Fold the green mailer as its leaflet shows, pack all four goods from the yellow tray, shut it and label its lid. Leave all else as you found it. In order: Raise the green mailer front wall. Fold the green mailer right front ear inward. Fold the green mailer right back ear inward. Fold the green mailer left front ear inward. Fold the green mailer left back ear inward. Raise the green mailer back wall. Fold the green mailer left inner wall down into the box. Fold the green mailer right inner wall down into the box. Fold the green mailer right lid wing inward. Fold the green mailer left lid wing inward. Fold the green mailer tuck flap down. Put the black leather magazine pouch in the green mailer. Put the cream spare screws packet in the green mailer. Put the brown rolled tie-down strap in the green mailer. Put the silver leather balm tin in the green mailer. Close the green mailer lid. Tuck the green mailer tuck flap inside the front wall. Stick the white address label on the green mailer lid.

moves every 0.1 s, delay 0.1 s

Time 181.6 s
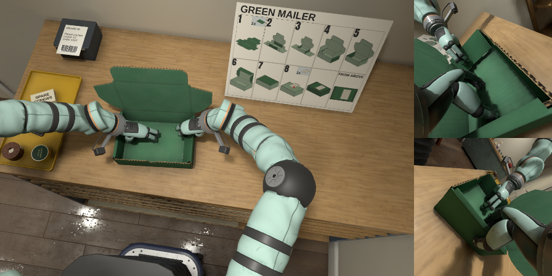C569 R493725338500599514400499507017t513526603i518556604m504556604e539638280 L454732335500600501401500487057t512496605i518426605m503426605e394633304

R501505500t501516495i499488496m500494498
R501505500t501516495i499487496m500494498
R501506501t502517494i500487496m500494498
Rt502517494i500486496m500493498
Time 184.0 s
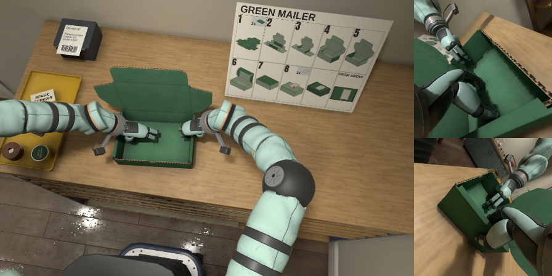C569 R494726338501599514400500507006t512531602i518550604m502551604e539638280 L454732335500600501401500487057t512496605i518426605m503426605e394633304

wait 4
R498499500501500500500t504527486i498482491m502490494
R498499500502500501500t503520491i499486494m502492495
R499501499505500502500t501514495i497491496m501494497
R499503497508500503500t500511496i494493497m500497498
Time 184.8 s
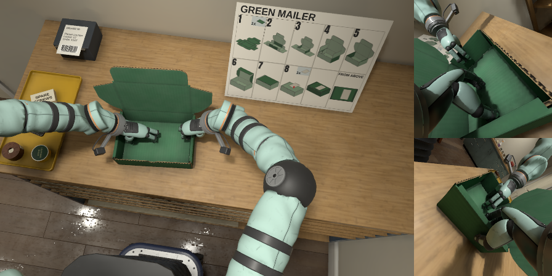C569 R493726338500599517400499507007t513530603i522549604m504550603e541638279 L454732335500600501401500487057t513496605i518426605m503426605e394633304

R499505497510501504500t500508498i497495498m500497499
R499507498511501504500t501506499i499496499m500498499
R499509498511501504500t502505499i499497499
R500509498512501505500i500499500m500499500
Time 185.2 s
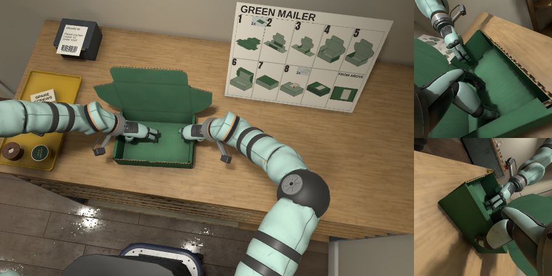C569 R493727337495595532401492507009t511528603i518550604m504550603e549643275 L454732335500600501401500487057t512496605i518426605m503426605e394633304

R500508498512500505500t503508498i500497500m500497500
R500507498511500504500i500497500m500498500
R500505499507501503500t503507498
Rt503506499m500497499
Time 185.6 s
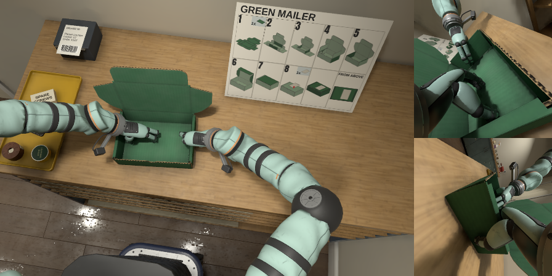C569 R493729337490587547401485506010t511528603i517550605m504551604e556652270 L454732335500600501401500487057t512496605i518426605m503426605e394633304

R499502500500500500500
hold
Rt504506499i500498499
Rt504508498i500497499
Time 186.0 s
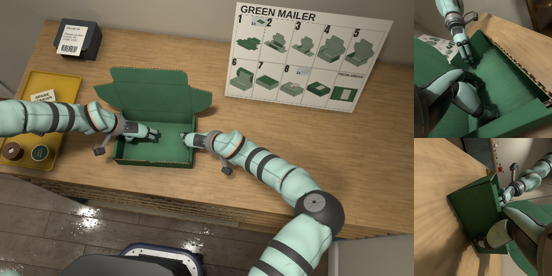C569 R493730337489587548401484506010t511528604i517550605m504551604e556652269 L454732335500600501401500487057t512496605i518426605m503426605e394633304

R499504500
R499506500t504510498i500495499m500496499
R499506500
R499506500i500496499
R500507500t504510497
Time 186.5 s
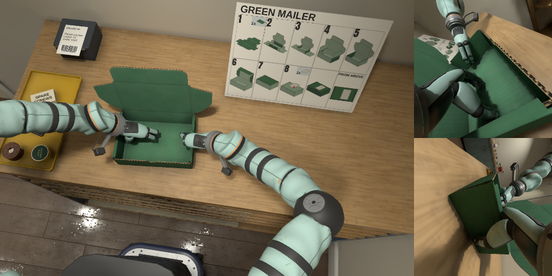C569 R493730337490587548401485506008t511528604i517548604m504549604e556653270 L454732335500600501401500487057t512496605i518426605m503426605e394633304

hold
R500507500
Rt503510496i500496498m500499500
R499508500
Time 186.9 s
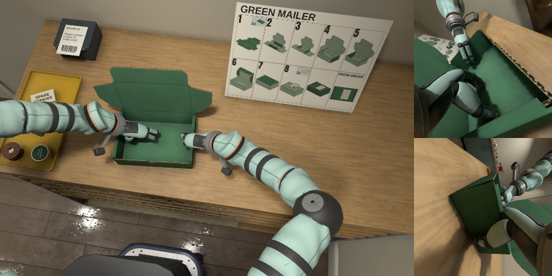C569 R493731337490587548401485507008t511528604i517548604m504549603e556653270 L454732335500600501401500487057t512495605i518425605m503426605e394633304

Ri500497499
hold
hold
Rt504518494i499493497m500497499
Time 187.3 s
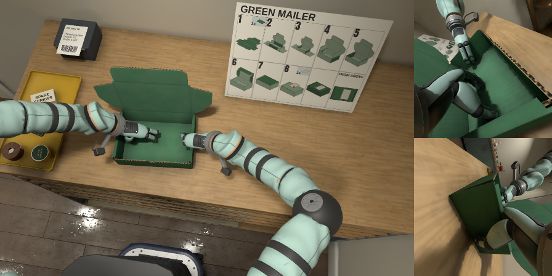C569 R493731337490588547401485507007t510528603i518547604m504549604e556653270 L454732335500600501401500487057t512495605i518425605m503426605e394633304

Rt505526489i499487494m500494497
hold
Rt506526488i500488495m500495498
R499508501m500495498
